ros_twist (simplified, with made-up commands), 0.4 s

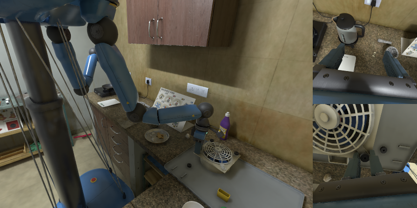R 334 -577 824, 0 0 -100, -99 -17 0, 25. L 513 338 1087, 70 -12 -71, -16 -99 0, 94. Base. Camera -283 -775 1326, 73 57 -39, 63 -78 3

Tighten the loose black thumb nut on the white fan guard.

right_twist: {linear: {x: 0.000, y: 0.000, z: 0.000}, angular: {x: 0.00, y: 0.00, z: -0.11}}
right_gripper: {position: 0.017}
left_twist: {linear: {x: 0.000, y: 0.000, z: 0.000}, angular: {x: 0.00, y: 0.00, z: 0.00}}
left_gripper: {position: 0.094}
cmd_vel: {linear: {x: 0.000, y: 0.000}, angular: {z: 0.000}}
